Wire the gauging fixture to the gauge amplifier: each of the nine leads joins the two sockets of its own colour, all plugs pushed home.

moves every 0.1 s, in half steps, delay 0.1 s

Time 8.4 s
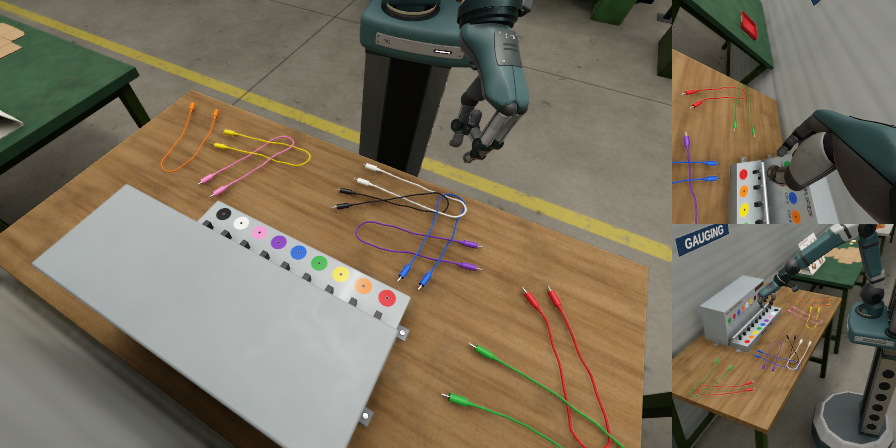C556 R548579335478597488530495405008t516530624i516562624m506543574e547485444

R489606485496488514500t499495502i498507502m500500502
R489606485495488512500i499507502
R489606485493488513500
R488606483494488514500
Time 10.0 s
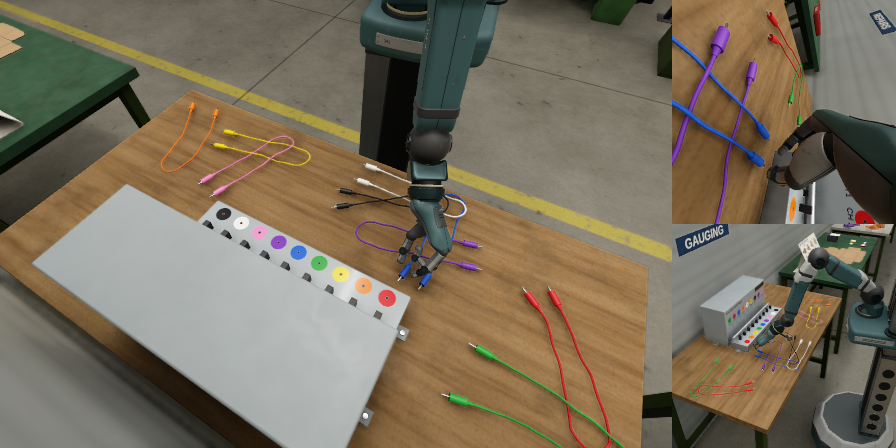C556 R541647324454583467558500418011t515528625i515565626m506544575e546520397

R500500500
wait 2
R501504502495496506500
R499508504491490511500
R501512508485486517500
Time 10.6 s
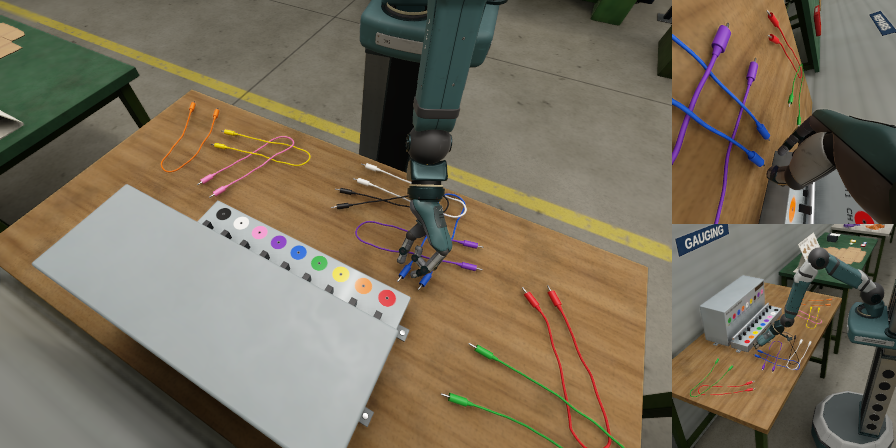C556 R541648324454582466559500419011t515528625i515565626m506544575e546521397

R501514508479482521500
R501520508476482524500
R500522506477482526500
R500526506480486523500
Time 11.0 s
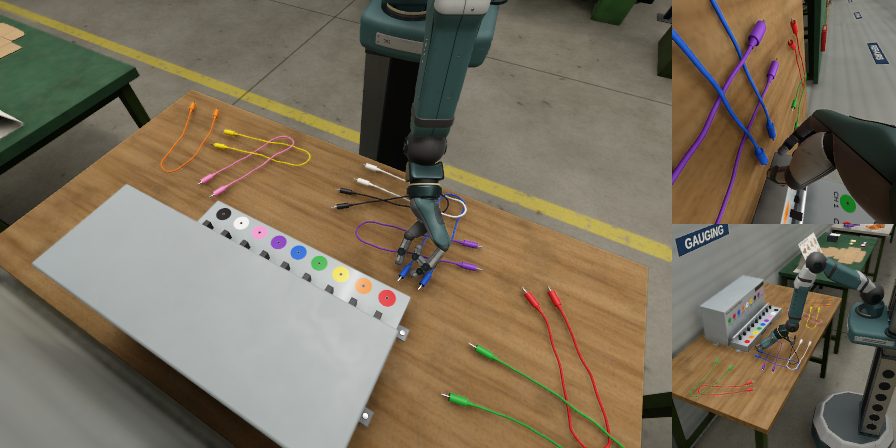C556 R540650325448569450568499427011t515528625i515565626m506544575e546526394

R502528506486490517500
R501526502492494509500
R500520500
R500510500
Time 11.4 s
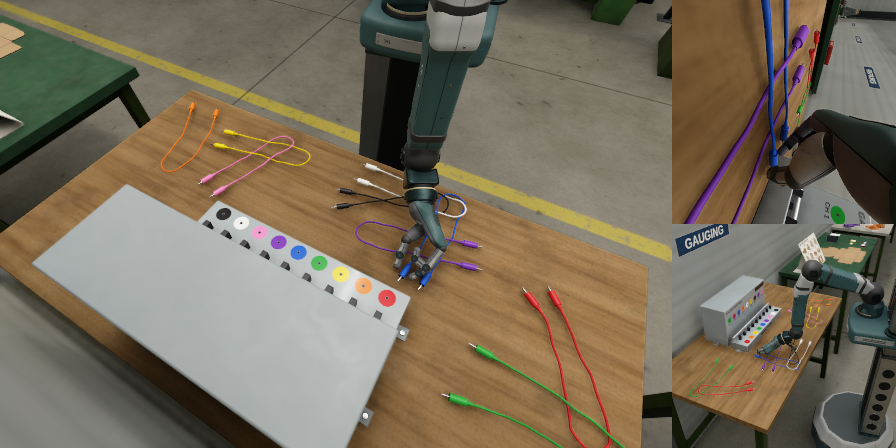C556 R540655326444557439574500432011t515528625i515565626m506544575e547535390

hold
R500502500500500500500t501507500i501494500
hold
Ri501493500
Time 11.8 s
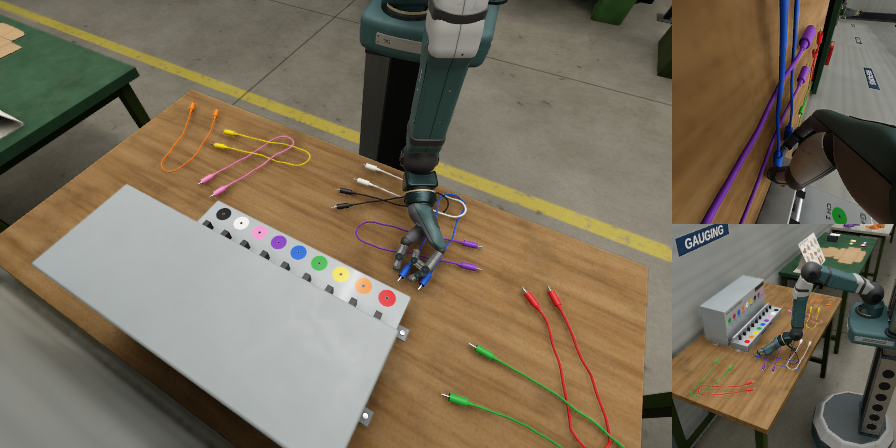C556 R540656326444556439574500432010t514529625i515565626m506544575e547536389

Rt501506499i501492499
Rt500506499i501492499
Rt501501500i501495499
Rt500503499i501494498m500500498
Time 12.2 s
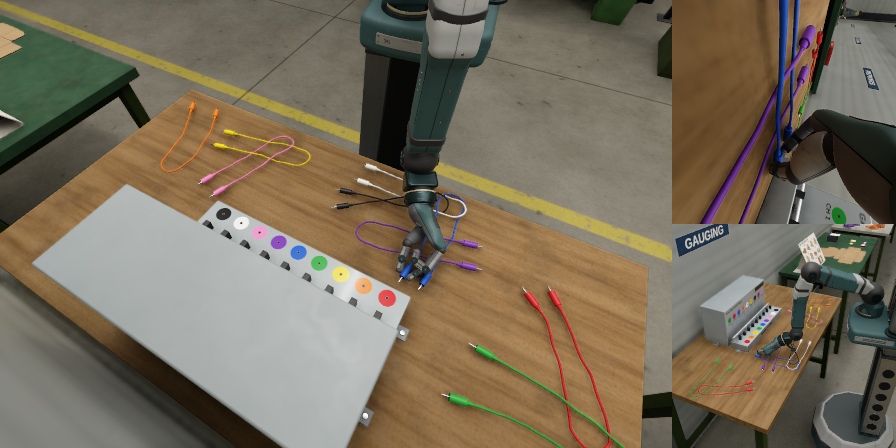C556 R541656326444556439574500432002t515535625i515560627m506544575e547536389

Rm500500497
R499506503
Rm500500498
hold
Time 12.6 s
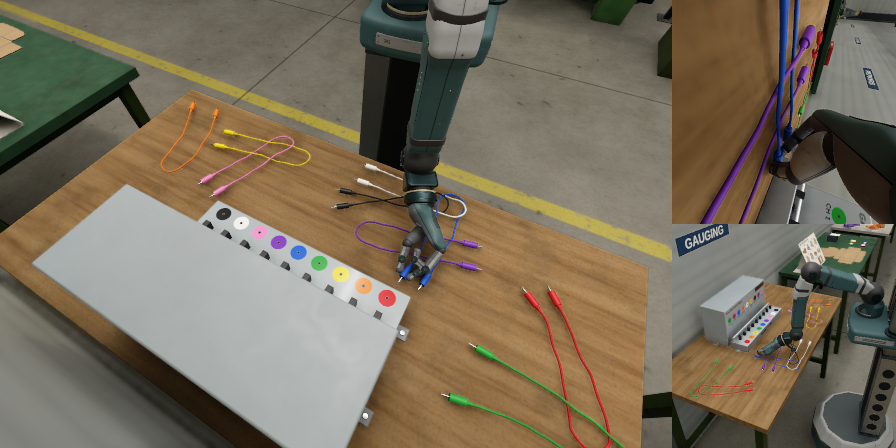C556 R541656326444556439574500432002t515535625i515560626m506544572e547536389

hold
Rt501506498i502491497m500500499
R498504501t501510497i502486496m500500497
R496494501t502513496i503484495
R494482502502502499500m500500497
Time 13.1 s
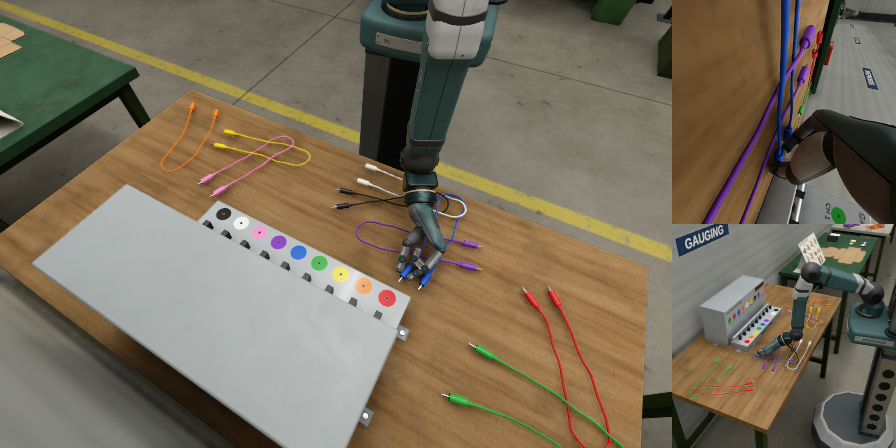C556 R541656326444556439574499432001t515536624i515560626m506544570e547536389

R492464501501504496500t501511497i502487496m500500497
R488452502501508489500t501507498i501491497m500500497
R485444500501512483500t501506498i501493497m500500497
R483442499502516479500i501493498
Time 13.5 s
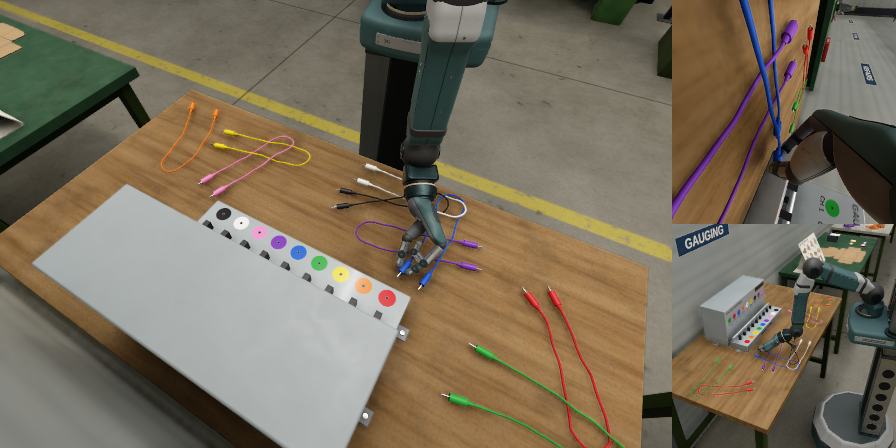C556 R539650326444558441572498430001t515535624i516558626m507544567e546530392

R481446500502518474500
R479448500502520472500
R479454500500520473500
R477460499500520473500
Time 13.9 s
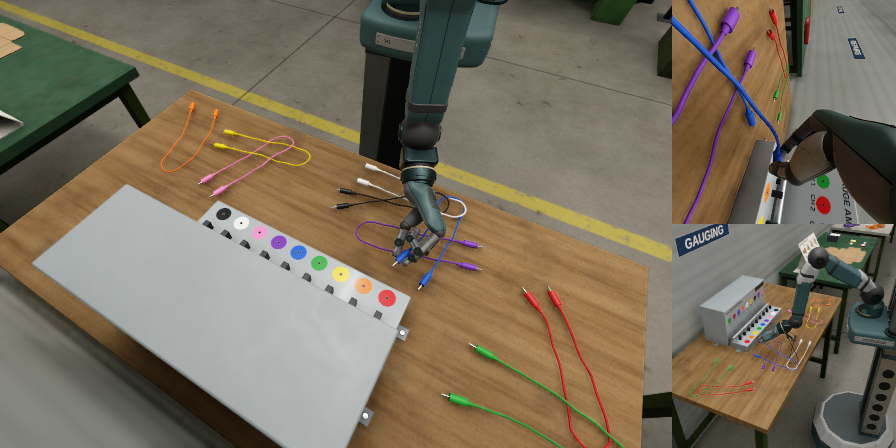C556 R536639326449568448561487422002t515535624i516559626m507544565e544519398

R475464502500522473500
R475464502499522471500
R475464502499522471500
R475464500500522473500
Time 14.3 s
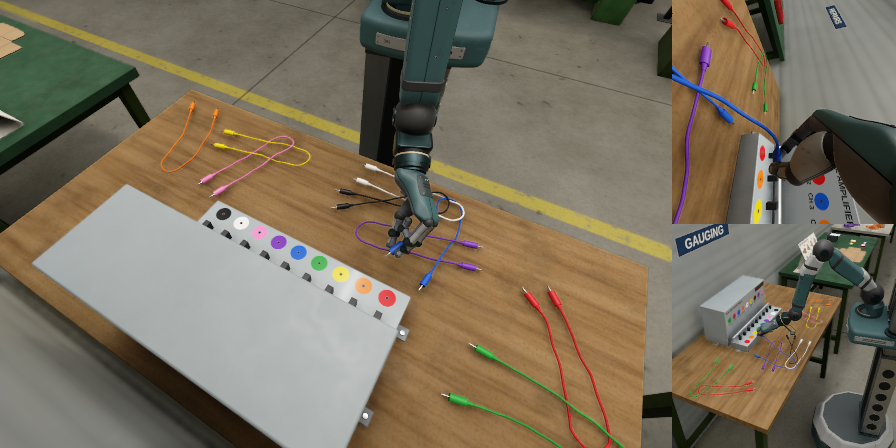C556 R531632327456578455545476414002t515535624i516559626m507544565e541512403

R475464500500522473500
R473466502499522471500
R473466502497522471500
R473468502498522473500
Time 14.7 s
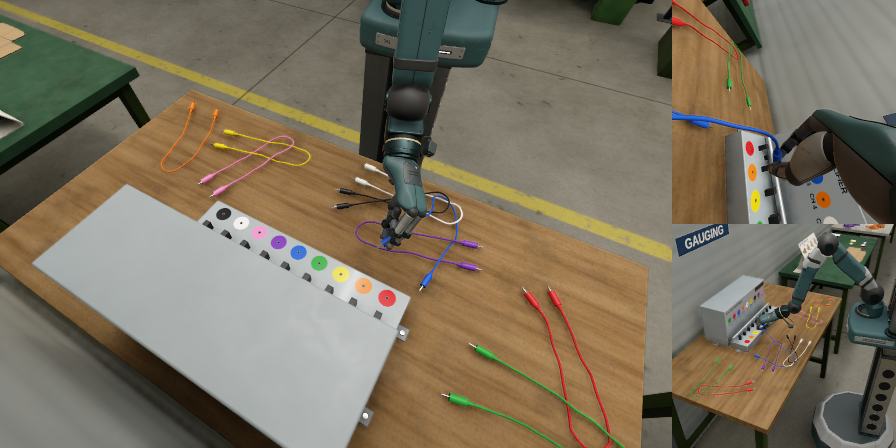C556 R527625327466586461525468409002t515535624i516559626m507544565e539506409

R470474503498524473500
R465482503497524471500
R461490504497526471500
R459494504496526474500
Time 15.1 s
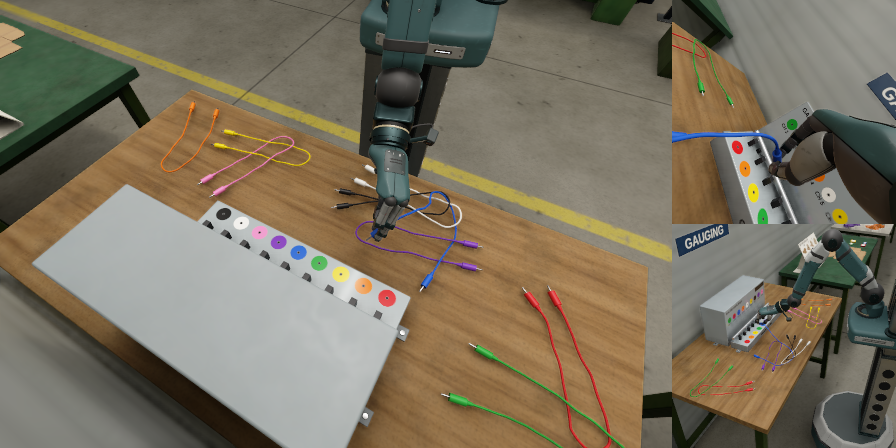C556 R521620328478591464502464407002t515535624i516559626m507544565e536503413

R456498506496526474500
R456500506496526474500
R456500506493528473500
R456500506493528473500
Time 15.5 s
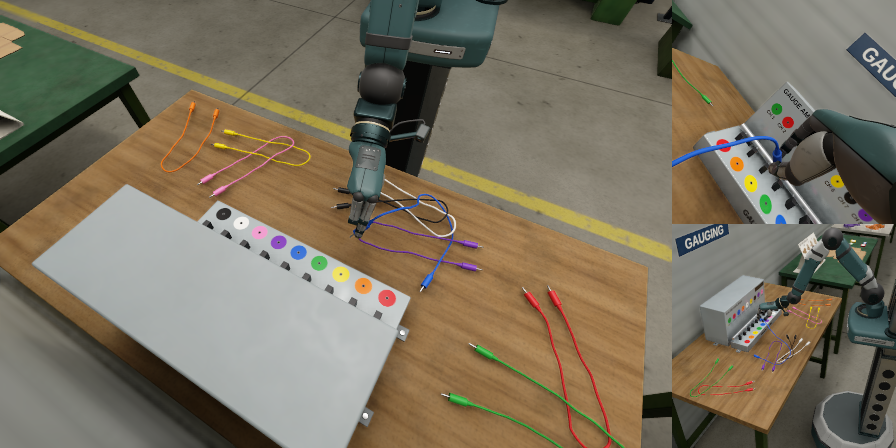C556 R514619329489593465478463410002t515535624i516559626m507544565e533503414

R456500506494528475500
R456500508494526475500
R456500508494526475500
R454500508492528475500
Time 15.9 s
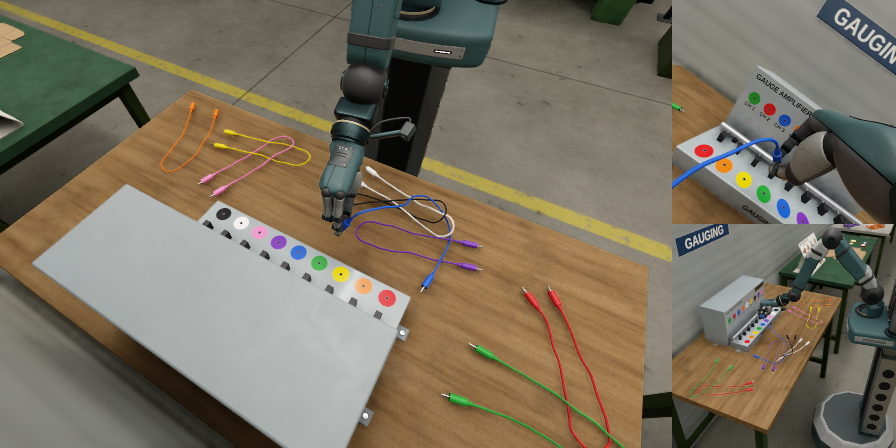C556 R505619330500592461454466418002t515535624i516559626m507544565e529503415

R456500508492528475500
R456502508492526475500
R456502508492526475500
R456502508492528475500
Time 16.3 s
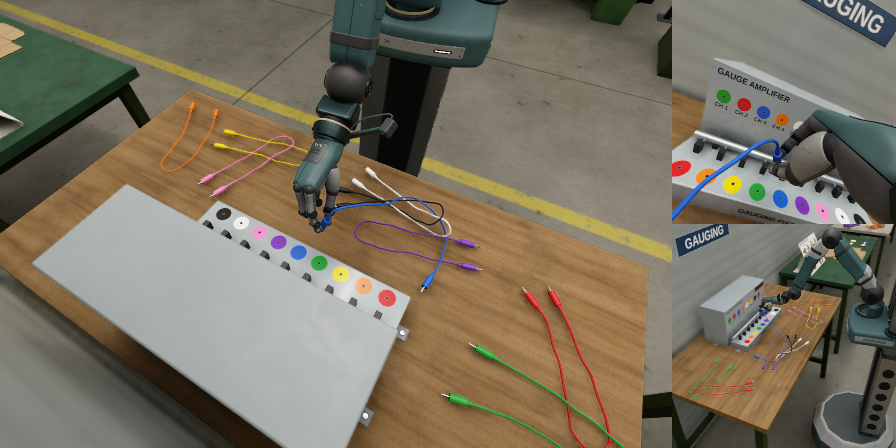C556 R497619331509589455434472430002t515535624i516559626m507544565e525504415

R458502507490526476500
R459504509490526476500
R463510508490526476500
R467520508490526476500
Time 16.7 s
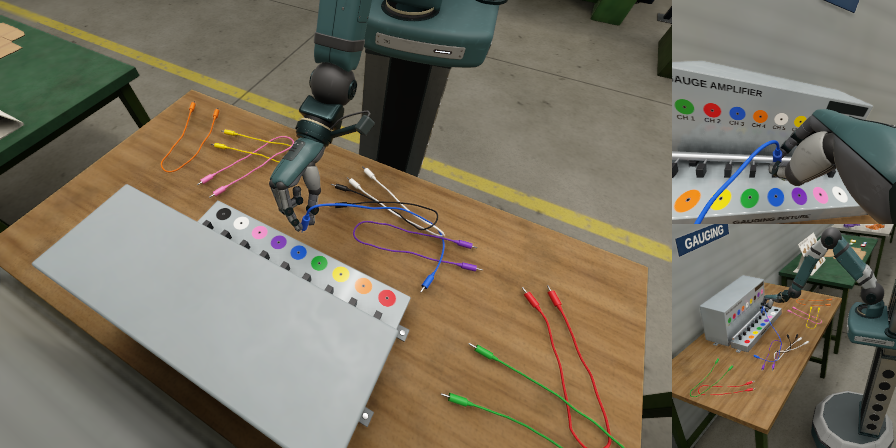C556 R489619332516583447418481446002t515535624i516559626m507544565e521505415

R477534507490524476500
R485546505491520478500
R490554503492518482500
R494556502493514485500
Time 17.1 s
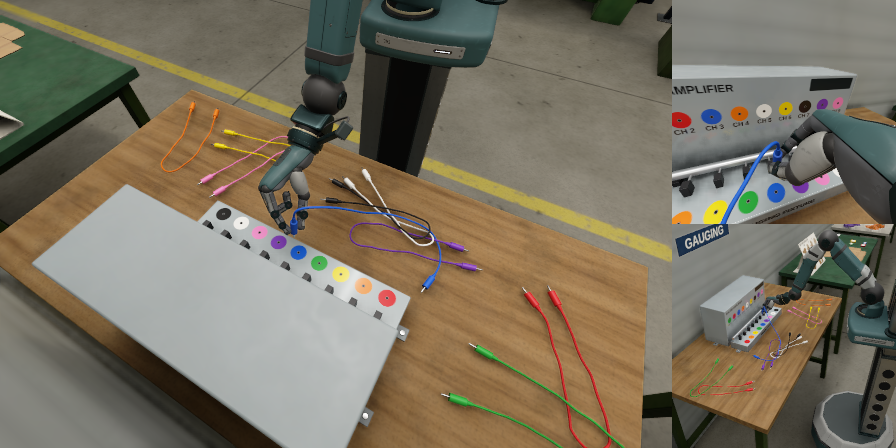C556 R484625333521576439408494461002t515535624i516559626m507544565e517510412

R499546503494510489500
R501532502
R501516502499502498500
R498506501
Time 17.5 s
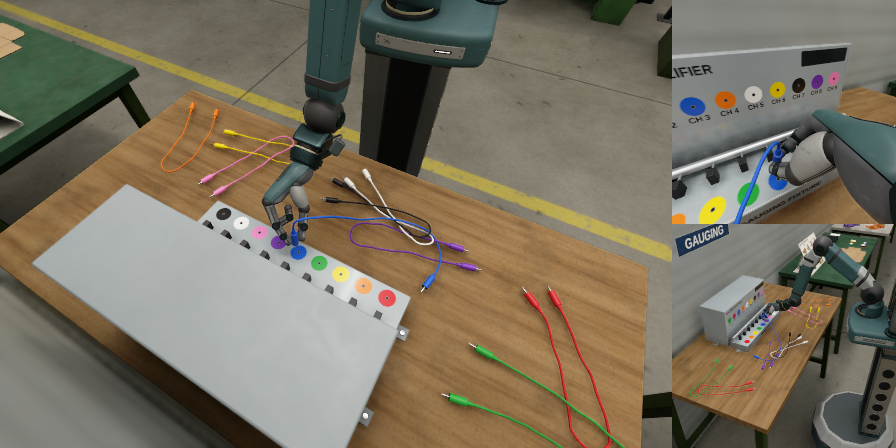C556 R484635333522572434405500468002t515535624i516559626m507544565e514517407

hold
hold
hold
R501506497511494501500
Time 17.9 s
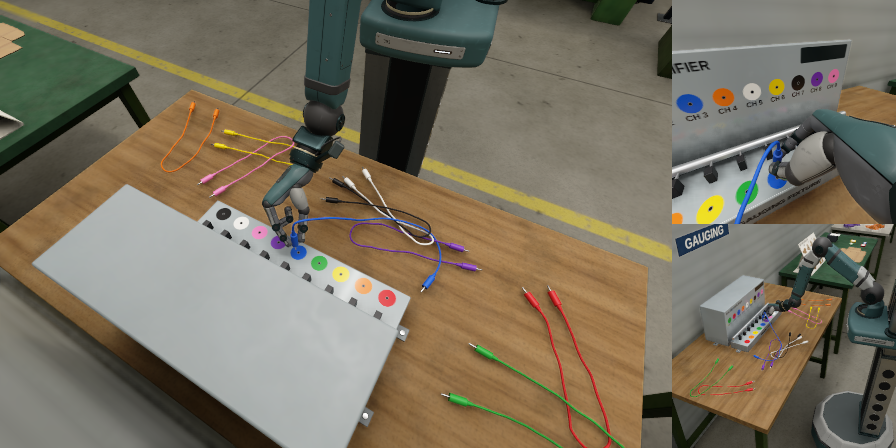C556 R484636333522572434405500468002t515535624i516559626m507544565e514518407

R503510495522488504500
R502512493527486504500m500500501
R500512494527486504500
R499512496518490503500
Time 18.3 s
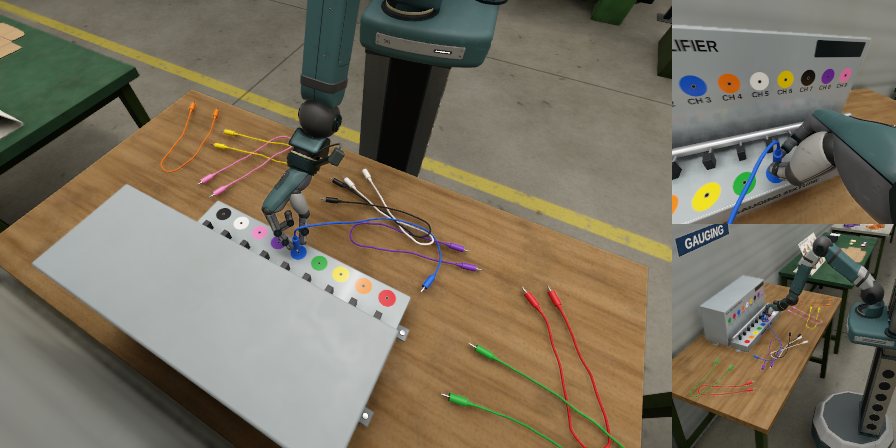C556 R484638332525581447408503461002t515535624i516559626m507544565e514517407

R500510500
R500510500t500506499
R500508500
hold
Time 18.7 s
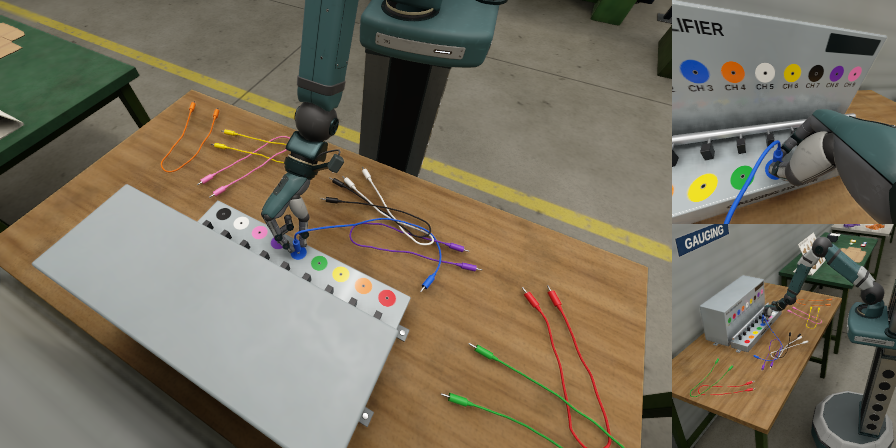C556 R484640332526584452409505458002t515534625i516558626m507544565e514518407

hold
Rt501508497
Rt501509497i501491497m500500499
Rt501510497i502490497m500501498
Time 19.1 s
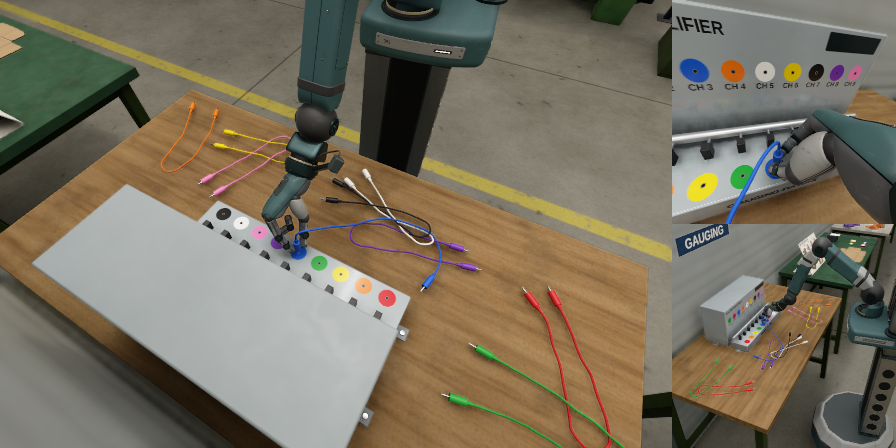C556 R484641332526584452409505459002t515535625i516558626m507544565e514518407

R500502500t500506498i501494498m500501499
Rt500507498i501493498
R500506500
Rt501509497i501491497
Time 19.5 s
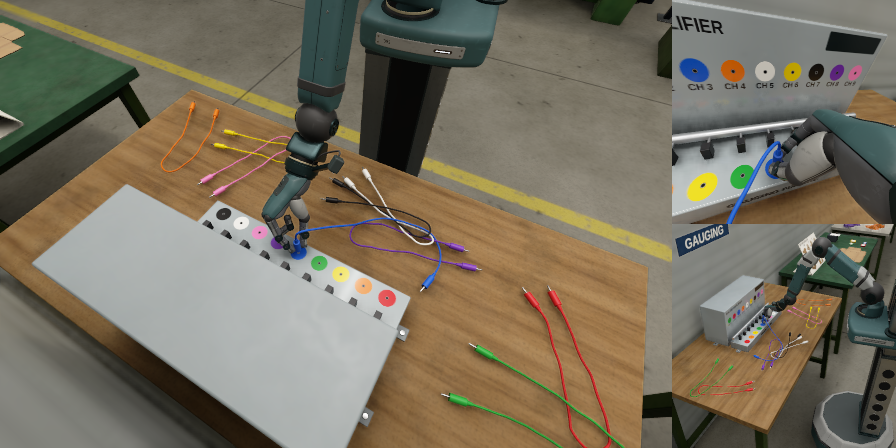C556 R484641332526584452409505459002t515534624i516558626m507545564e514518407

R498506501t501511497i502490497m500500499
Rt501512497i502488496
Rt501514496i502487495
Rt500515495i501486494m500500499
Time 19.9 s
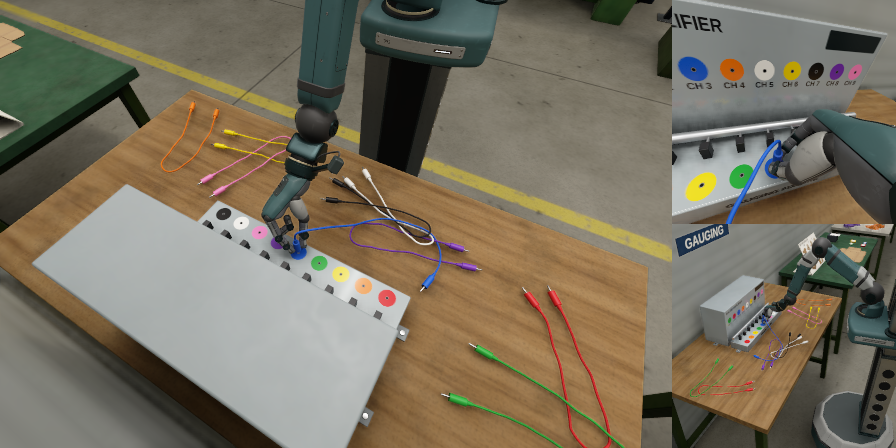C556 R484641332526584452409504459002t516535624i517558626m507545564e514519406

Rt500517494i502483494
R500506500t501519493i503482493
R503508501
R503512501
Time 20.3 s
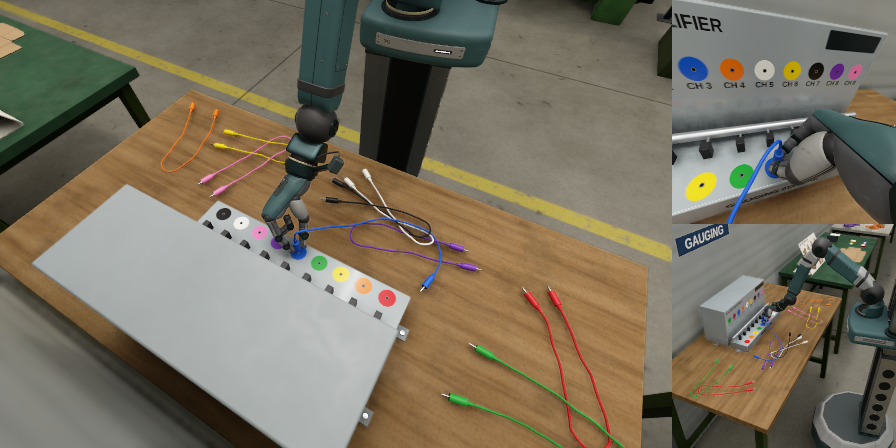C556 R484641332526584452409504459001t516535624i516558626m507545563e514519406

R503514501
hold
R501508502
hold
